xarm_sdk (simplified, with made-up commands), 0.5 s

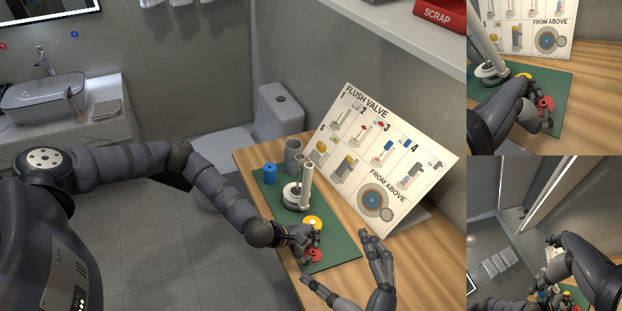R 551 -106 348, -13 99 -5, 89 14 43, 96, tips 15 -12 123, 21 106 124, 4 106 125, -13 107 122, -28 104 102. L 639 68 13, 34 -39 -86, -77 -64 0, 15, tips 17 -26 107, 17 -68 108, 6 -43 74, -10 -40 66, -21 -39 60. Camera 354 -308 819, 16 71 -68, 96 -28 -7
right.set_servo_cartesian([551.0, -105.8, 348.3, 96.6, -64.6, -178.6])
right.set_gripper_position(850)
right.move_thumb(14.9, -12.0, 123.1)
right.move_index(21.1, 105.6, 124.2)
right.move_middle(3.9, 106.3, 125.3)
right.move_ring(-12.6, 106.7, 121.6)
right.move_little(-28.1, 104.3, 102.2)
left.set_servo_cartesian([639.5, 68.4, 13.2, -179.7, -31.2, -50.2])
left.set_gripper_position(130)
left.move_thumb(17.4, -26.1, 106.6)
left.move_index(17.0, -68.3, 107.9)
left.move_middle(5.9, -43.3, 74.3)
left.move_ring(-9.6, -40.2, 66.3)
left.move_little(-21.3, -39.1, 59.9)

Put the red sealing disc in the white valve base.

right.set_servo_cartesian([550.9, -105.6, 348.4, 96.6, -64.6, -178.5])
left.set_servo_cartesian([640.6, 68.4, 12.0, -179.6, -31.2, -50.2])
left.set_gripper_position(70)
left.move_thumb(17.4, -31.1, 106.6)
left.move_index(18.0, -63.3, 107.9)
left.move_middle(5.9, -43.3, 74.5)
left.move_ring(-9.7, -39.6, 66.0)
left.move_little(-21.1, -39.1, 60.1)
